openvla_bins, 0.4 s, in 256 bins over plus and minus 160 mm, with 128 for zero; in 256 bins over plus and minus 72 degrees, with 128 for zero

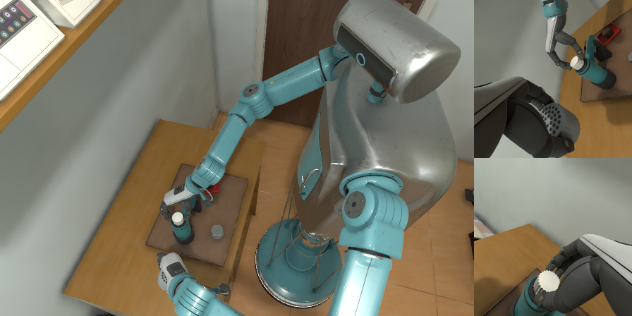R -194 193 991, -5 78 62, -100 -5 -3, 35, tips 15 21 125, 21 72 126, 4 71 126. L -179 318 813, -30 57 76, 47 79 -40, 49, tips 16 -15 124, 21 -79 125, 4 -79 125. Base. Camera 1107, 0 -57 -82

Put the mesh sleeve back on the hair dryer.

152 114 104 127 127 127 174 128 117 128 128 139 128 128 140 128 128 128 128 128 128 128 90 128 128 128 128 128 128 128 128 128 128 128 128
